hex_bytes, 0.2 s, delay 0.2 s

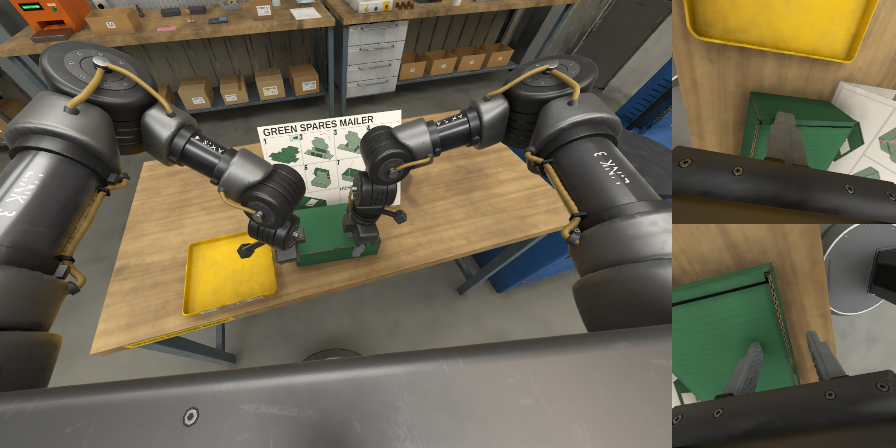R 49 554 325, -13 99 -2, 19 0 -98, 52. L -119 551 316, -3 94 35, -20 -35 92, 0. Base. Head -5 55. Camera 642, 0 82 57, 100 0 0

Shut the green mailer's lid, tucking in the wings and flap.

7F97AB6567FC7EA80C8F492E8AD6A27D57E381EFFF800800800800800
